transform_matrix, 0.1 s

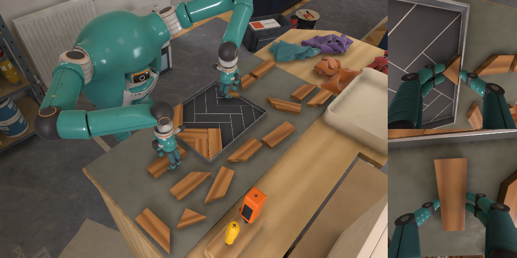R 511 -189 37, 0 0 -100, 100 -2 0, 46, tips 0 -32 145, 12 32 147, -12 31 147. L 447 249 46, 0 26 -97, -1 97 26, 27, tips 0 22 145, 12 -21 146, -12 -22 146. Base. Camera 963 -525 841, -45 47 -76, 71 70 1
right matrix: 0.022 1.000 -0.005 0.511 1.000 -0.022 -0.001 -0.189 -0.001 -0.005 -1.000 0.037; gripper: 0.046; thumb: 0.000 -0.032 0.145; index: 0.012 0.032 0.147; middle: -0.012 0.031 0.147
left matrix: -1.000 -0.005 0.000 0.447 -0.005 0.966 0.258 0.249 -0.001 0.258 -0.966 0.046; gripper: 0.027; thumb: 0.000 0.022 0.145; index: 0.012 -0.021 0.146; middle: -0.012 -0.022 0.146
base: 0.000 0.000 0.000

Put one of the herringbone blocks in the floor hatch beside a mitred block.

right matrix: 0.020 1.000 -0.006 0.511 1.000 -0.020 -0.001 -0.189 -0.001 -0.006 -1.000 0.037; gripper: 0.030; thumb: 0.000 -0.018 0.142; index: 0.012 0.021 0.145; middle: -0.012 0.022 0.145
left matrix: -1.000 -0.005 0.000 0.447 -0.005 0.966 0.258 0.249 -0.002 0.258 -0.966 0.046; gripper: 0.030; thumb: 0.000 0.024 0.145; index: 0.012 -0.024 0.146; middle: -0.012 -0.023 0.147
